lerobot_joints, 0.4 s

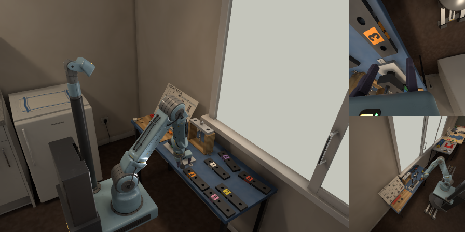R joints 8 33 23 132 -41 18 -37, 440 86 79, 7 7 -99, -98 18 -6, 64. Torso joints 446. Base. Camera -249 -862 1108, 48 72 -50, 84 -54 3
{"j1.pos": 7.9, "j2.pos": 32.5, "j3.pos": 23.4, "j4.pos": 132.1, "j5.pos": -41.3, "j6.pos": 17.8, "j7.pos": -37.5, "grip.pos": 89, "t1.pos": 446.1, "forward.pos": 0.0, "left.pos": 0.0, "turn_left.pos": 0.0}

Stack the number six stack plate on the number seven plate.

{"j1.pos": 10.5, "j2.pos": 41.1, "j3.pos": 22.5, "j4.pos": 116.2, "j5.pos": -43.8, "j6.pos": 27.3, "j7.pos": -45.8, "grip.pos": 89, "t1.pos": 446.1, "forward.pos": 0.1, "left.pos": -0.2, "turn_left.pos": 0.0}
